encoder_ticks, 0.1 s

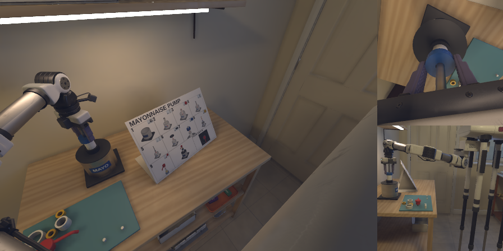R joints -43 101 86 78 80 96 19, 831 33 211, 0 1 -100, -83 -56 0, 49. Torso joints 688. Base. Camera 240 -49 639, 62 -44 -65, -58 -82 0
1558,3198,3027,2940,2960,3142,2269,49,688,0,0,2048

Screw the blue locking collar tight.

1560,3189,3018,2938,2973,3154,2576,38,688,0,0,2048
